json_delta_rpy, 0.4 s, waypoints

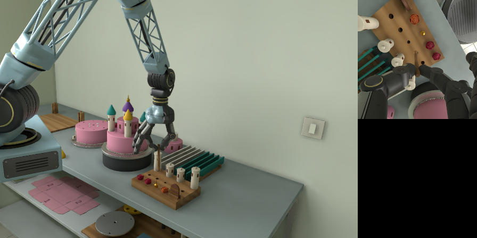R 574 -11 197, 0 -1 -100, -94 34 -1, 2, tips 0 -14 175, 30 95 176, 0 11 178, -30 94 176. Base. Camera -15 -955 658, 56 77 -29, 82 -57 6

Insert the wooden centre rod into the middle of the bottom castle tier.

{"arm": {"position": {"x": -68.5, "y": 125.5, "z": 48.7}, "rotation": {"roll": 0.4, "pitch": 0.3, "yaw": 0.0}, "grip": 0.00, "thumb": {"thumb_x": 0.0, "thumb_y": 20.9, "thumb_z": -9.7}, "index": {"index_x": 0.0, "index_y": 0.7, "index_z": -0.1}, "middle": {"middle_x": 0.0, "middle_y": -31.0, "middle_z": -17.9}, "ring": {"ring_x": 0.0, "ring_y": 0.1, "ring_z": -0.1}}}
